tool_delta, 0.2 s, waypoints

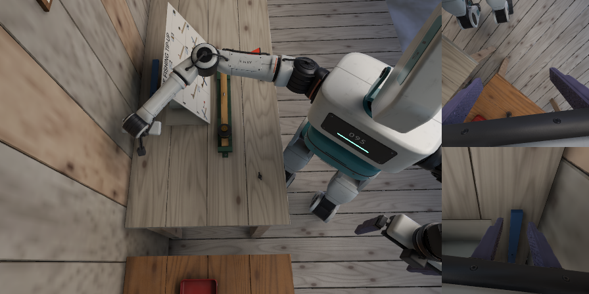R -328 1000 499, -13 90 41, -99 -16 3, 46. L 378 752 35, 0 100 0, 78 0 -63, 128. Base. Camera 1074, -4 92 38, 100 4 0

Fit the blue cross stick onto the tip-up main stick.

R500508507495500493500 L500500500 B500500500
